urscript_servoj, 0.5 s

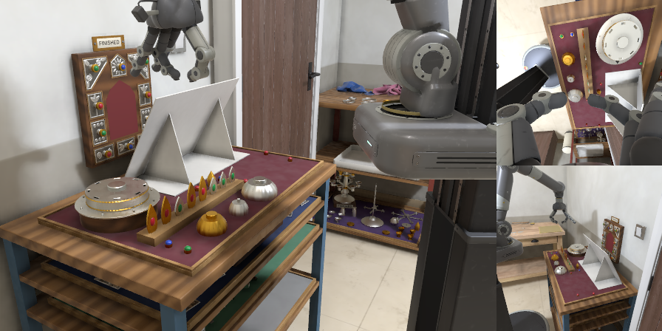R joints 1 12 -3 104 -25 79 14, 533 -46 352, -6 -6 -100, 77 -63 -1, 32, tips 0 -32 157, 30 125 157, 0 24 160, -30 125 157. Torso joints 863. Base. Camera 380 871 486, 2 -94 -34, -100 -2 0
servoj([0.0088, 0.2130, -0.0600, 1.8220, -0.4394, 1.3713, 0.2501])
rq_move(201)
set_thumb([0.000, -0.032, 0.157])
set_index([0.030, 0.125, 0.157])
set_middle([0.000, 0.024, 0.160])
set_ring([-0.030, 0.125, 0.157])
set_torso([0.863])
set_base([0.000, 0.000, 0.0000])

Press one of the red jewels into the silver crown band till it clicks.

servoj([0.1358, 0.4512, -0.2129, 1.4927, -0.4136, 1.5349, 0.4849])
rq_move(215)
set_thumb([0.000, -0.026, 0.158])
set_index([0.030, 0.124, 0.157])
set_middle([0.000, 0.020, 0.159])
set_ring([-0.030, 0.124, 0.157])
set_base([0.000, 0.000, 0.0003])
